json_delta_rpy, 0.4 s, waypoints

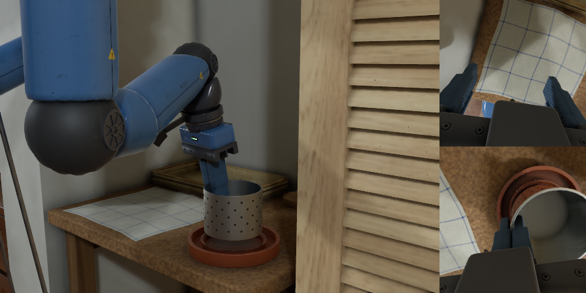R 401 -151 90, 20 -6 -98, -29 -96 0, 7. L 417 146 153, 41 0 -91, 0 -100 0, 94. Base. Camera -269 -640 330, 80 58 -19, 58 -81 -1

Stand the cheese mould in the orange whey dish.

{"right": {"position": {"x": -0.3, "y": -0.1, "z": -3.5}, "rotation": {"roll": -0.2, "pitch": 0.2, "yaw": 0.0}, "grip": 0.00}, "left": {"position": {"x": 0.3, "y": 0.3, "z": -0.2}}, "base": {"forward": 0.0, "left": -0.1, "turn_left": 0.0}}
